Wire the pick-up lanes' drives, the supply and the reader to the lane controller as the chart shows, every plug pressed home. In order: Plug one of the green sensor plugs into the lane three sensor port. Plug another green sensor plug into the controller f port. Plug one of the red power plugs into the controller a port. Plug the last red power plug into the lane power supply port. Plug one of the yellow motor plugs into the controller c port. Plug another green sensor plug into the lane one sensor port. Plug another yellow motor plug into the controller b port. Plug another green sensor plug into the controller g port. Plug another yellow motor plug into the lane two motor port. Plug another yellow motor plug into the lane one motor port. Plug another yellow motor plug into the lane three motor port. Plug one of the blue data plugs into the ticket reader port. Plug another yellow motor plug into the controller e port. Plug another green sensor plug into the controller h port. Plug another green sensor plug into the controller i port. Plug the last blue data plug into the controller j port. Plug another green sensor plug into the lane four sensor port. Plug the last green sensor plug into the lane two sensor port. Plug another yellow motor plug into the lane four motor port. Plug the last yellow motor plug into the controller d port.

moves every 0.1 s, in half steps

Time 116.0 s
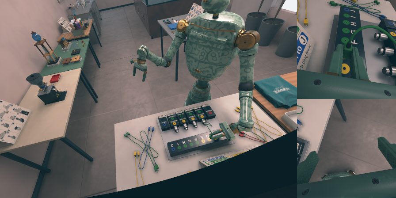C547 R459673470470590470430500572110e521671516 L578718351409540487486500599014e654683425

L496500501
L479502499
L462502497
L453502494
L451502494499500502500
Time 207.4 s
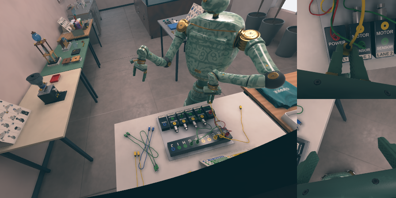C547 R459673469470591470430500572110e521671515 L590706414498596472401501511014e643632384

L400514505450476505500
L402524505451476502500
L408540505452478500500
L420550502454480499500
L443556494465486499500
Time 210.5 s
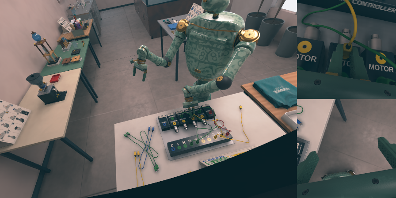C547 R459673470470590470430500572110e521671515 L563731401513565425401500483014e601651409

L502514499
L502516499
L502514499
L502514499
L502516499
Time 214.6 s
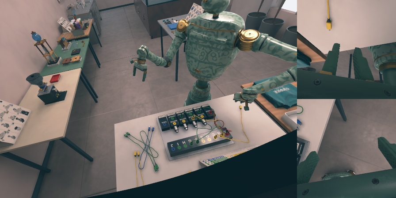C547 R459673470470590470430500572110e521671515 L653718420520587545409499542026e694621398

L563590512533516483500
L543582514524512488500e432554470
L526566514514508490500
L510534506
L502510501500502500500
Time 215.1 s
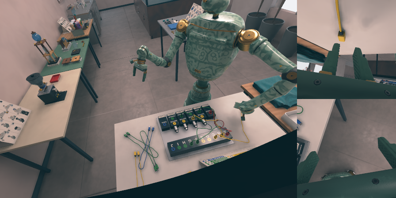C547 R459673469470591470430500572110e521671515 L664737423534573559414499551026e679634392

hold
hold
L514508507498486499500
L526520514498474499500
L529526517498472499500
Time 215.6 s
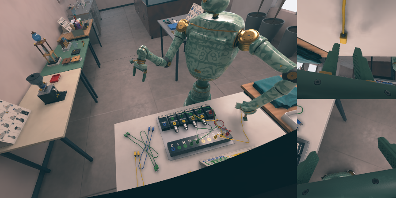C547 R459673470470591470430500572110e521671515 L666740424528574561409500542026e681634393

L523530517496474499500
L513530519498484501500
L507526519
L503516512
hold
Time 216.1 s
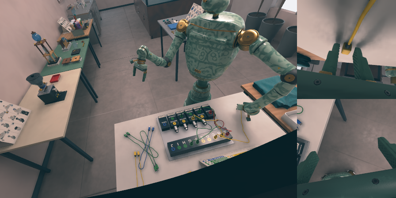C547 R459673470470591470430500572110e521671515 L670747428521574564405500531026e682638394

hold
L500500500500500500474
hold
hold
hold
hold
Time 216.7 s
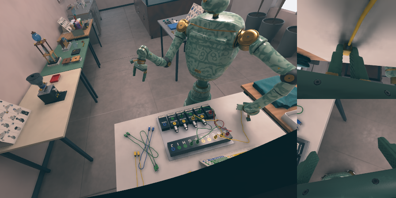C547 R459673470470591470430500572110e521671515 L670747428521574563405500531014e682638394

hold
L496460499500504500500
L491420498498512501500
L478398493495524503500
L462390487491536504500
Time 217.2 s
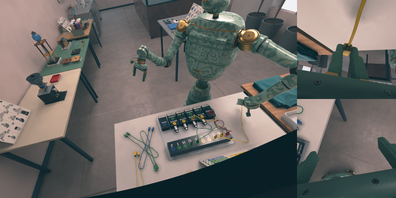C547 R459673470470590470430500572110e521671515 L666729427527577557410500543014e689628395

L450394482486542508500
L443406480480544511500
L436422475477542516500
L429440475477540523500
L425458474476538527500
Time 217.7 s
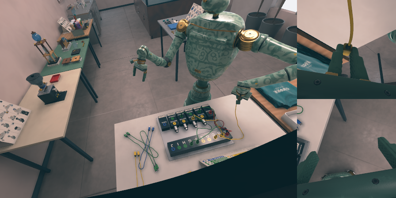C547 R459673470470590470430500572110e521671515 L649708421531591527434500575014e693620397

L423474475475536529500
L426486476476534533500
L426494476479532539500
L428500477480532540500
L430502479480530542500
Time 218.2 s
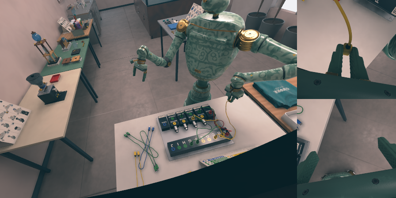C547 R459673470470591470430500572110e521671515 L628705414503600500460501592014e690621395

L430504479483530546500
L432506478485528547500
L434512478488526549500
L434518478490526550500
L437526479492526550500
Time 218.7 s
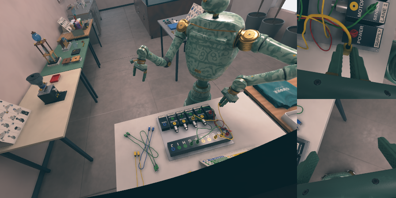C547 R459673470470590470430500572110e521671515 L610709408459591493485501599014e692622397

L440532483494526549500
L446534485496522547500
L453536487499520544500
L461540494501516535500
L467544500502512524500
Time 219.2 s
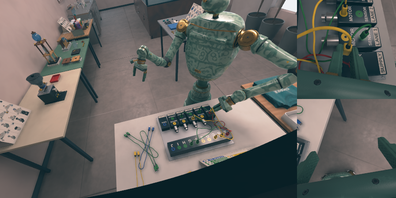C547 R459673470470591470430500572110e521671515 L596719404428569502504501600014e688631396

L482532501501506512500
L496514499501502504500
hold
hold
L500478500
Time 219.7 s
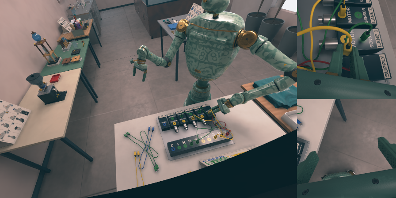C547 R459673470470590470430500572110e521671515 L594722404426567504506501600014e687637397

L496456501
L481460497499500502500
L463476493
L452490492
L452504490
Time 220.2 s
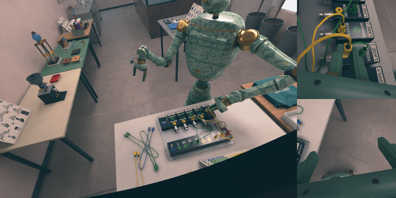C547 R459673470470590470430500572110e521671515 L586715402425566504506501600014e683632393

L467526494499500502500
L485544498
L498550501
L502548499
L502540501
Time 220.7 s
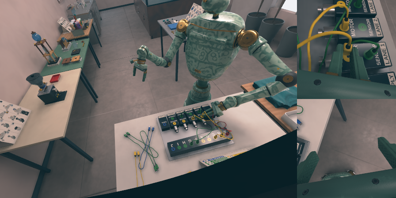C547 R459673470470591470430500572110e521671515 L582727402424565504506502600014e678643395

L501528502
L500514506
L499504513501500502500
L496500517
L496500517500500500500
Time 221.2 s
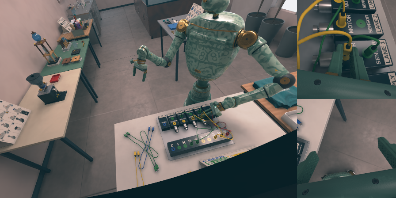C547 R459673470470590470430500572110e521671515 L582730404423564504506502600014e678647397

L496498516
L496498516
L496500516
L497500513
L502498499
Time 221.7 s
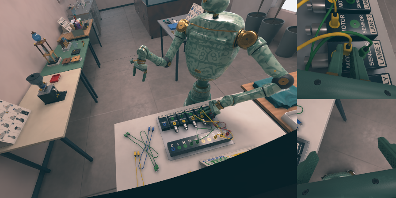C547 R459673470470591470430500572110e521671515 L581730408424564504506502600014e677648397

L505496486
L505496480
L504498484
L502498491
hold
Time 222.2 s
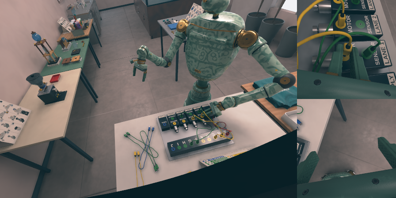C547 R459673470470591470430500572110e521671515 L582729404424564504506502600014e678647396

hold
hold
L502502501
L502506501
L502508501
L502510501
